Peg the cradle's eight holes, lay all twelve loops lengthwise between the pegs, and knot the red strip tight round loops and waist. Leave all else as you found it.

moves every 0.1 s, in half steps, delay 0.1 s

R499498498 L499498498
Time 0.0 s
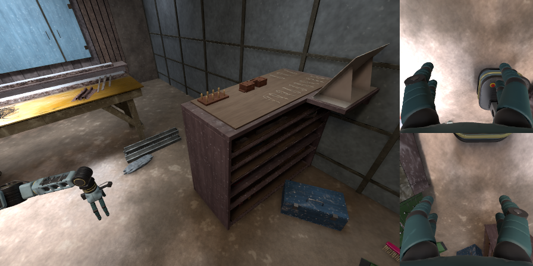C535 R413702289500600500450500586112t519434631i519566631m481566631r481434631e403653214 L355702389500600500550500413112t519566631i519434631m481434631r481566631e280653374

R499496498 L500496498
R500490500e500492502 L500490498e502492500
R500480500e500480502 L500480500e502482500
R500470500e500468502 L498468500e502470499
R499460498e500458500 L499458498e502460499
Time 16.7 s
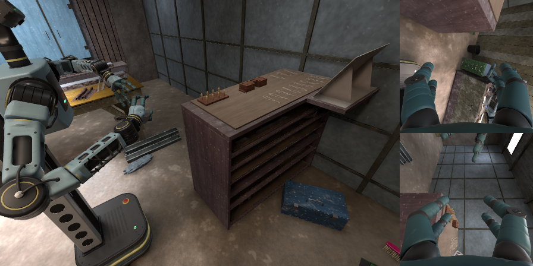C535 R430588440505500600500400500060t519462631i519538631m481538631r481462631e384589318 L396593481564564459554423465112t519566631i519434631m481434631r481566631e295560540

B545555502
B544553502
B542551502
B541550502
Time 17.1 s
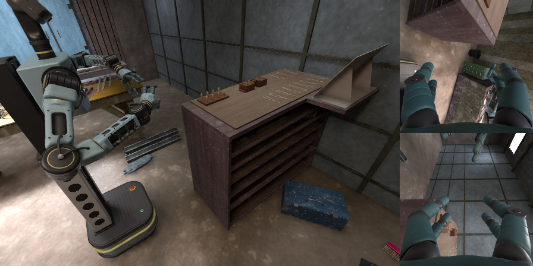C535 R434588470505500600500400500060t519462631i519538631m481538631r481462631e388589348 L400593511565564459554423465112t519566631i519434631m481434631r481566631e298560570

B539548502
B536545502
B534542502
B532539502
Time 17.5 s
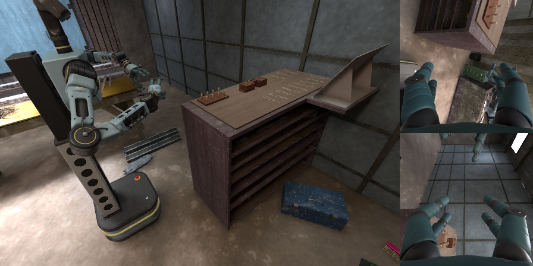C535 R436588496504500600500400500060t519462631i519538631m481538631r481462631e391589374 L402593537565564459554423466112t519566631i519434631m481434631r481566631e301560596

B529536502
B526532501
B524529501
B522526501
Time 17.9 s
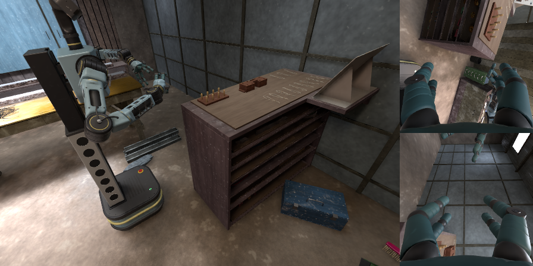C535 R438588516504500600500400500060t519462631i519538631m481538631r481462631e394589394 L404593556565564460555423466112t519566631i519434631m481434631r481566631e302560615

B519523501
B515519500
B512515500
B509511501
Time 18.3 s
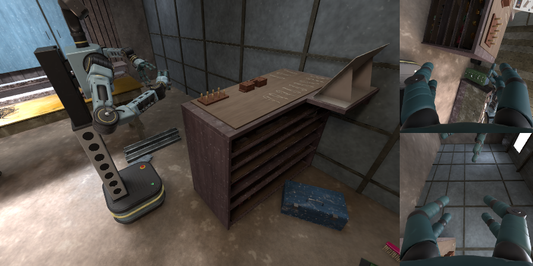C535 R440588528503500600500400500060t519462631i519538631m481538631r481462631e396589407 L405593568565564460555423466112t519566631i519434631m481434631r481566631e303560628

B506507501
hold
hold
B501501500
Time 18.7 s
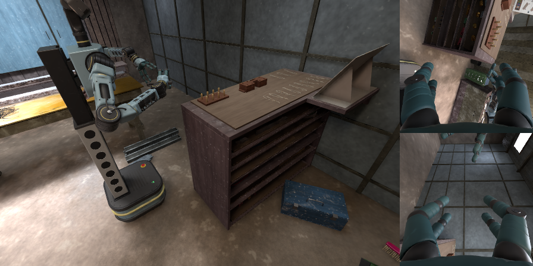C535 R440588531503500600500400500060t519462631i519538631m481538631r481462631e396589411 L405593572565564460555423466112t519566631i519434631m481434631r481566631e304560632

hold
B502502500
B503503500
B504504500
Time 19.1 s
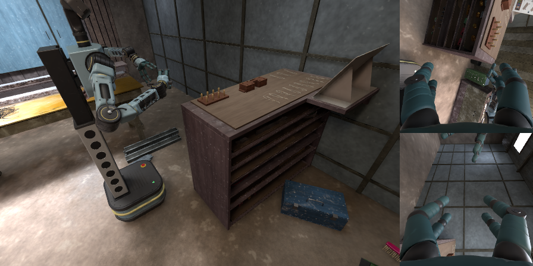C535 R440588531503500600500400500060t519462631i519538631m481538631r481462631e397589412 L406593572565564460555423466112t519566631i519434631m481434631r481566631e304560633

B504505500
B504505500
B504506500
B505506500
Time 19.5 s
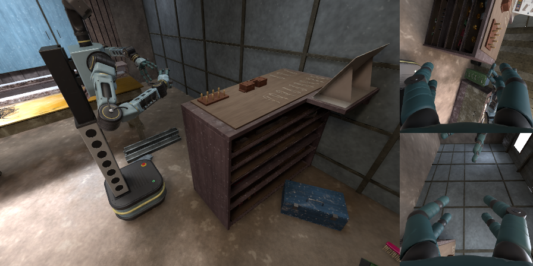C535 R441588534503500600500400500060t519462631i519538631m481538631r481462631e397589414 L406593575565564460555423466112t519566631i519434631m481434631r481566631e304560635

B506507501
B506507501
B506508500
B506508500
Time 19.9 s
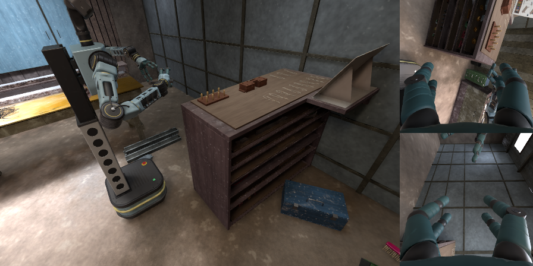C535 R441588538503500600500400500060t519462631i519538631m481538631r481462631e397589418 L406593578565564460555423466112t519566631i519434631m481434631r481566631e304560639

B507508500
B507508501
B507509500
B507509500
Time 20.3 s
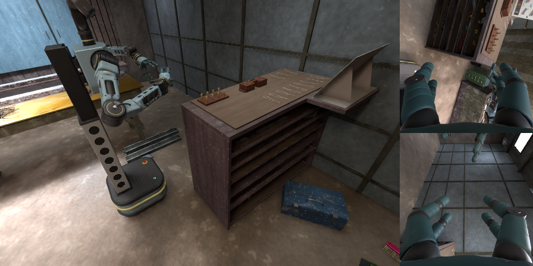C535 R441588542503500600500400500060t519462631i519538631m481538631r481462631e398589423 L407593583565564460555423466112t519566631i519434631m481434631r481566631e305560643

B507509500
B507509501
B507508501
B507508500
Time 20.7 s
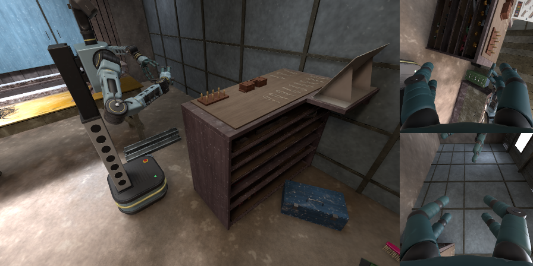C535 R442588547503500600500400500060t519462631i519538631m481538631r481462631e398589427 L407593588565564460555423466112t519566631i519434631m481434631r481566631e305560648

B507508500
B506508500
B506507501
B506507500
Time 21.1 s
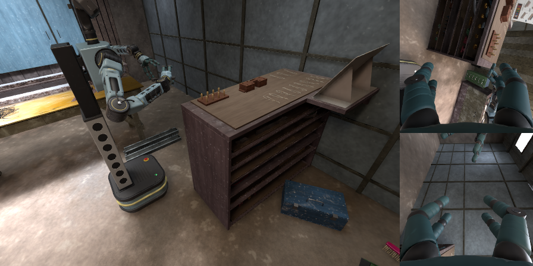C535 R442588552503500600500400500060t519462631i519538631m481538631r481462631e399589432 L407593592565564460555423466112t519566631i519434631m481434631r481566631e305560652

B505507500
B505506500
B504505501
B504504500
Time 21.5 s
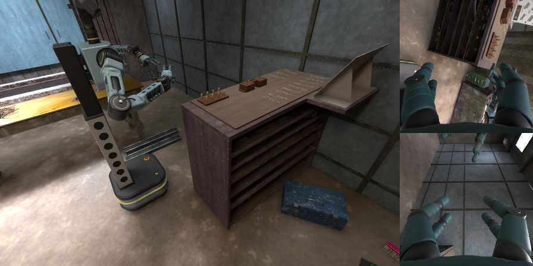C535 R442588555503500600500400500060t519462631i519538631m481538631r481462631e399589435 L408593596565564460555423466112t519566631i519434631m481434631r481566631e306560656

B503504500
B503503500
B502503500
hold
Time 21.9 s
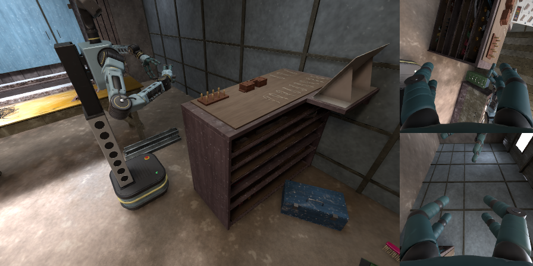C535 R443588557503500600500400500060t519462631i519538631m481538631r481462631e400589438 L408593598565564460555423466112t519566631i519434631m481434631r481566631e306560658

hold
hold
hold
hold
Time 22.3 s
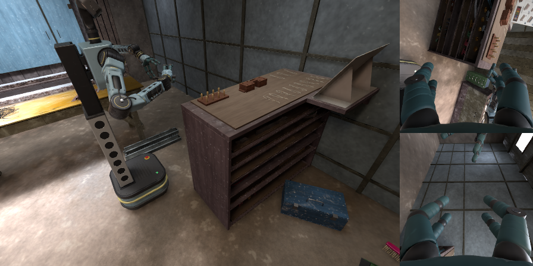C535 R443588557503500600500400500060t519462631i519538631m481538631r481462631e400589438 L408593598565564460555423466112t519566631i519434631m481434631r481566631e306560658

hold
hold
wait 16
B501500500
B502500500
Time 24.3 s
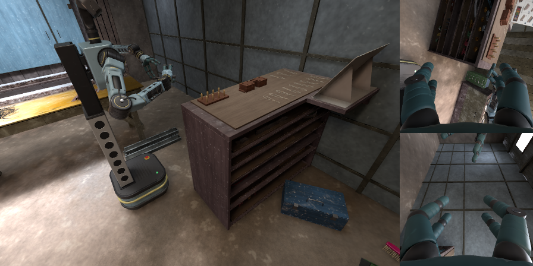C535 R443588557503500600500400500060t519462631i519538631m481538631r481462631e400589438 L408593598565564460555423466112t519566631i519434631m481434631r481566631e306560658

B504500500
B505500500
B506500500
B506501500
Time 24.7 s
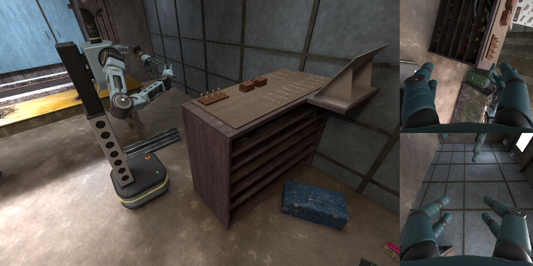C535 R444588558503500600500400500060t519462631i519538631m481538631r481462631e401589439 L409593599565564460555423466112t519566631i519434631m481434631r481566631e307560659

B507501500
B508501500
B509500500
B509500500
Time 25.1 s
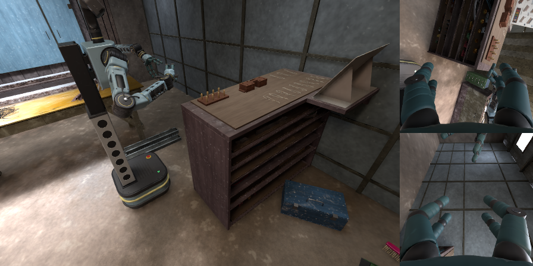C535 R446588560503500600500400500060t519462631i519538631m481538631r481462631e403589441 L412593601566564460555423466112t519566631i519434631m481434631r481566631e309560661

B510500500
B511501500
B511501500
B511501500
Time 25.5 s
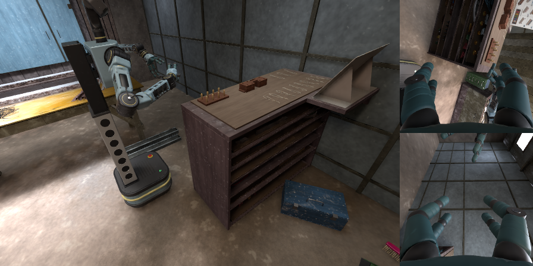C535 R450588563503500600500400500060t519462631i519538631m481538631r481462631e406589443 L415593603565564460555423466112t519566631i519434631m481434631r481566631e313560663

B511500500
B511500499
B511501499
B511501500
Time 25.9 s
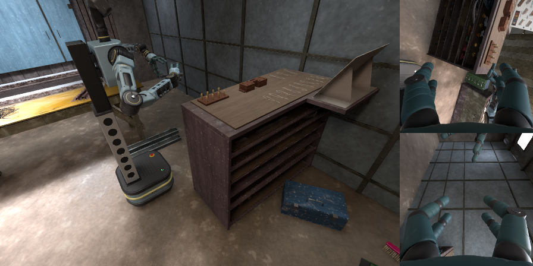C535 R454588565503500600500400500060t519462631i519538631m481538631r481462631e410589446 L419593606565564460555423466112t519566631i519434631m481434631r481566631e317560666

B510501500
B510500500
B509500500
B509500500
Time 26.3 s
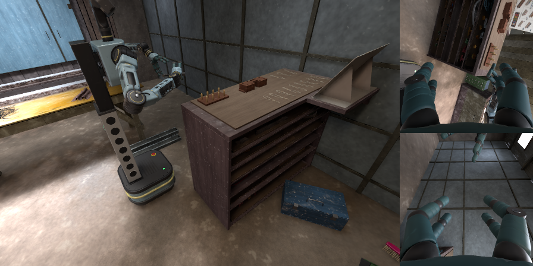C535 R457588568503500600500400500060t519462631i519538631m481538631r481462631e413589448 L422593609565564460555423466112t519566631i519434631m481434631r481566631e320560669

B508501500
B507501500
B506500500
B505500500
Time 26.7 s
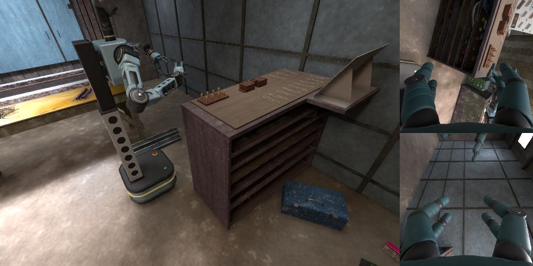C535 R460588570503500600500400500060t519462631i519538631m481538631r481462631e416589450 L425593610565564460555423466112t519566631i519434631m481434631r481566631e323560671

B504500500
B503500500
B503500500
hold
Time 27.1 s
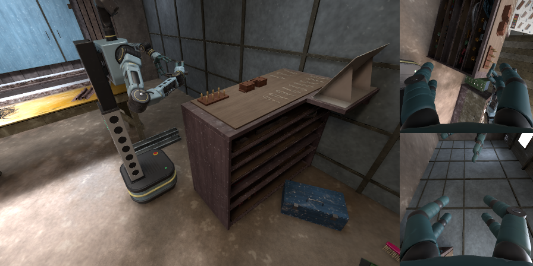C535 R461588571503500600500400500060t519462631i519538631m481538631r481462631e418589451 L426593611565564460555423466112t519566631i519434631m481434631r481566631e324560672

hold
hold
hold
hold
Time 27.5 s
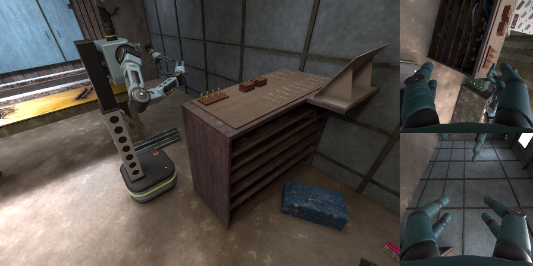C535 R461588571503500600500400500060t519462631i519538631m481538631r481462631e418589452 L427593611565564460555423466112t519566631i519434631m481434631r481566631e325560672

hold
hold
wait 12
B501500500
B507500500
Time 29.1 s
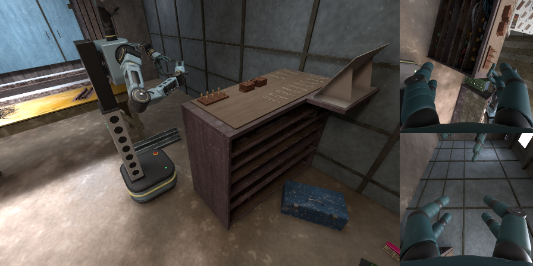C535 R461588571503500600500400500060t519462631i519538631m481538631r481462631e418589452 L427593611565564460555423466112t519566631i519434631m481434631r481566631e325560672

B517500500
B528499500
B538499499
B546499499
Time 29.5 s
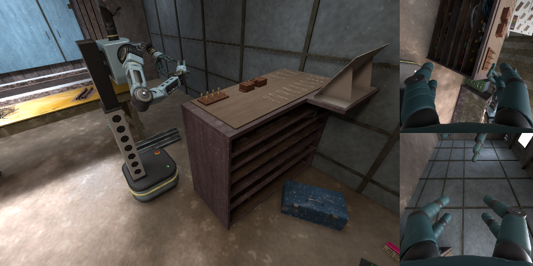C535 R465587574503500600500400500060t519462631i519538631m481538631r481462631e423589455 L431593614566564460554423466112t519566631i519434631m481434631r481566631e330560675

B553499499
B557499500
B560499500
B561499500
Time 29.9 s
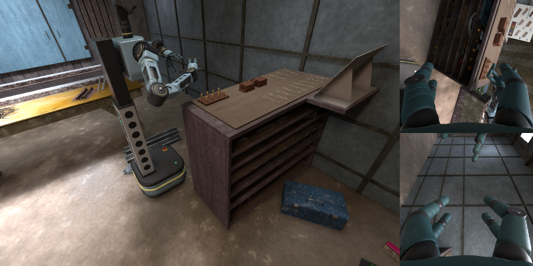C535 R484588585503500600500400500060t519462631i519538631m481538631r481462631e441589466 L450593626565564460555423466112t519566631i519434631m481434631r481566631e348560687

B560498499
B556498499
B550499499
B543500500
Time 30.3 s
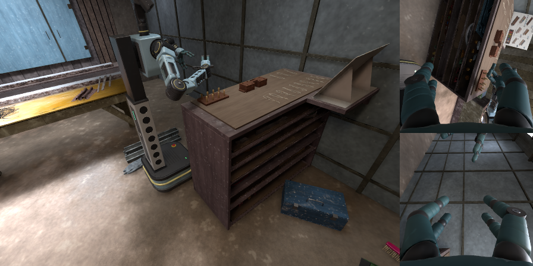C535 R506588599503500600500400500060t519462631i519538631m481538631r481462631e462589479 L472593639565564460555424466112t519566631i519434631m481434631r481566631e370560700

B535499500
B525499500
B514500500
B507501500
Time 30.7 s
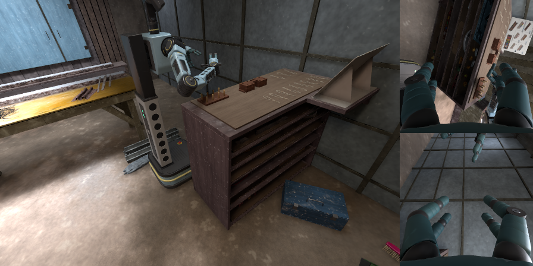C535 R519588607503500600500400500060t519462631i519538631m481538631r481462631e475589487 L485593648565564460555423466112t519566631i519434631m481434631r481566631e383560708

B511501500
B523502500
B537504500
B548505500
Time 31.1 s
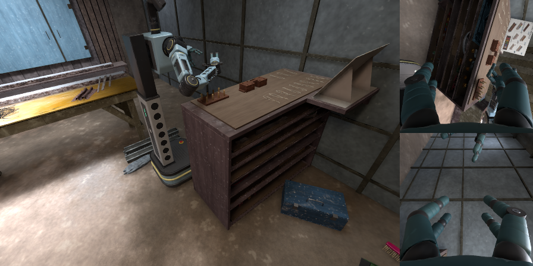C535 R521587609503499600499400499060t519462631i519538631m481538631r481462631e480589491 L487592649566564460554423466112t519566631i519434631m481434631r481566631e387560712

B554505500
B555505500
B552505500
B545505500
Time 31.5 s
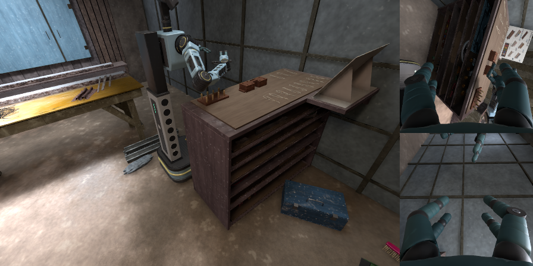C535 R541588624503500600500400500060t519462631i519538631m481538631r481462631e496589504 L506594664565564460555424466112t519566631i519434631m481434631r481566631e404560725

B536504500
B524503500
B511501499
B506502492
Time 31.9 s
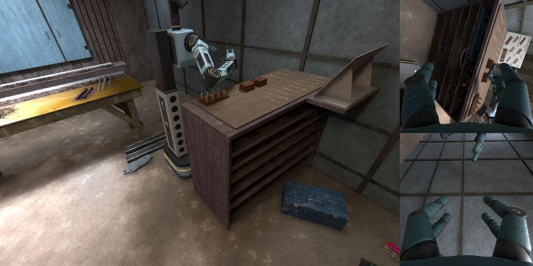C535 R553588634503500600500400500060t519462631i519538631m481538631r481462631e508589514 L518593675565564460555424466112t519566631i519434631m481434631r481566631e416560735

B512506478
B524511461
B535514447
B542516437
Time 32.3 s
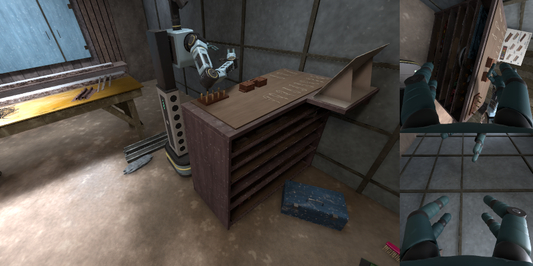C535 R555587630509499600499400499060t519462631i519538631m481538631r481462631e506589516 L523592673563564457552423462112t519566631i519434631m481434631r481566631e427560742

B546518430
B547519427
B546518429
B542516435
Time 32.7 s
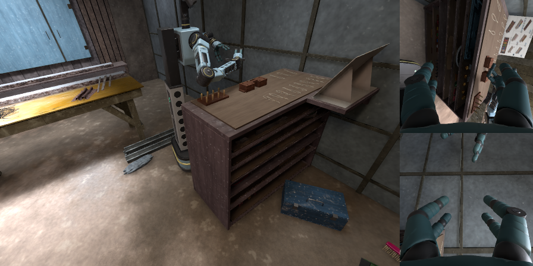C535 R572588626529500596500400500060t519462631i519538631m481538631r481462631e499589522 L548593674553564445544423453112t519566631i519434631m481434631r481566631e465560758

B536514445
B527511458
B517507473
B507503487
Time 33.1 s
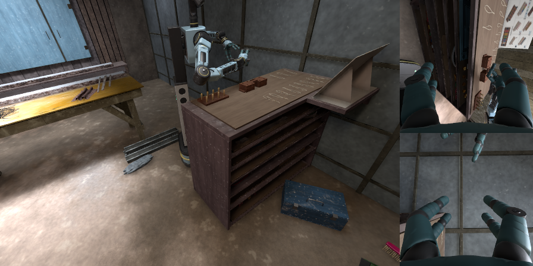C535 R583588618544500590500400500060t519462631i519538631m481538631r481462631e493589527 L568593670543564437536423447112t519566631i519434631m481434631r481566631e499560767

B502503490
B502508482
B505514467
B507519453
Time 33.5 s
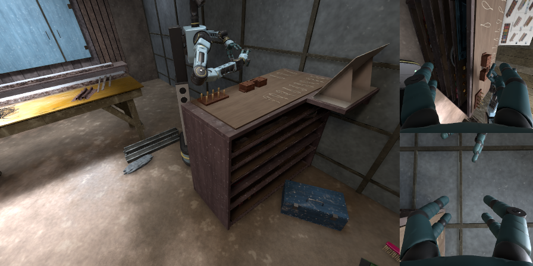C535 R582588615548499588500400500060t519462631i519538631m481538631r481462631e490589529 L570593667540564435533423445112t519566631i519434631m481434631r481566631e507560768

B509523442
B511527433
B513529427
B513530423
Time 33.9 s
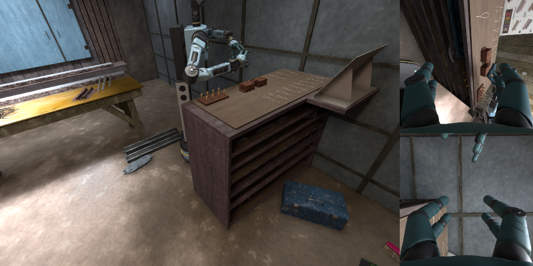C535 R580588608561500579500400500060t519462631i519538631m481538631r481462631e475589538 L576593662529564429524423440112t519566631i519434631m481434631r481566631e530560771

B513531422
B513530424
B512528428
B511525435
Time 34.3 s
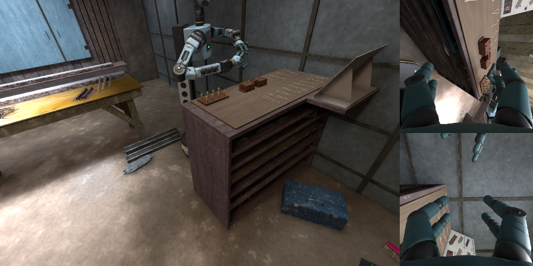C535 R575588599577500563500400500060t519462631i519538631m481538631r481462631e456589554 L583593652513564425510423437112t519566631i519434631m481434631r481566631e562560769

B509522444
B507518456
B504513468
B502507482
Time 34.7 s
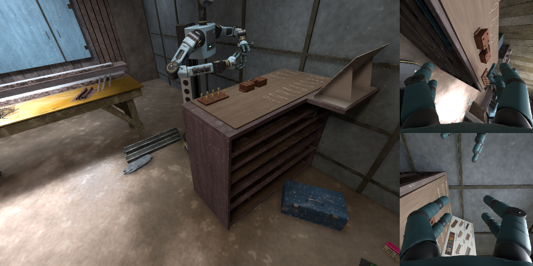C535 R570588593587500549500400500060t519462631i519538631m481538631r481462631e445589568 L586593644500564423500423436112t519566631i519434631m481434631r481566631e585560762

B501503491
B499502488
B497505474
B495508459
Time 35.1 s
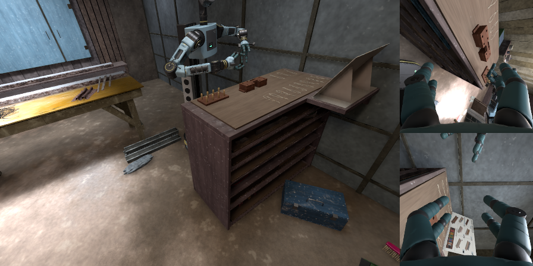C535 R567588592589500546500400500060t519462631i519538631m481538631r481462631e442589572 L586593642497564424497423436112t519566631i519434631m481434631r481566631e590560760

B495511446
B494512436
B493514428
B493514425
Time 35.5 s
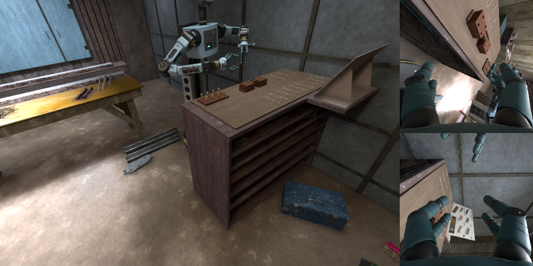C535 R555588587595500532500400500060t519462631i519538631m481538631r481462631e428589586 L581593633485564425487423437112t519566631i519434631m481434631r481566631e602560750

B493515425
B493514428
B493513434
B495511443
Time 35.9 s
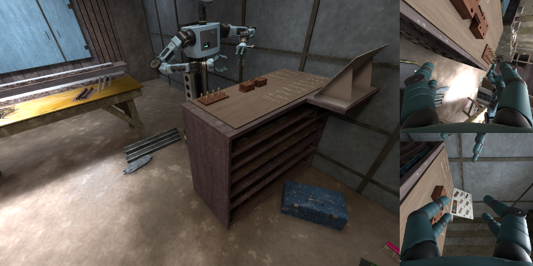C535 R535588582599500511500400500060t519462631i519538631m481538631r481462631e411589609 L570593622470564430474423441112t519566631i519434631m481434631r481566631e616560731

B496508455
B497505469
B498503485
hold
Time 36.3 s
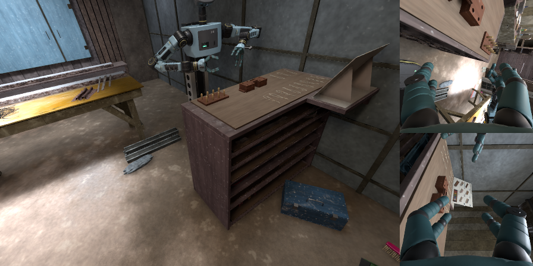C535 R522588582600500497500400500060t519462631i519538631m481538631r481462631e403589625 L563593616460564435466423445112t519566631i519434631m481434631r481566631e623560718

hold
hold
hold
hold
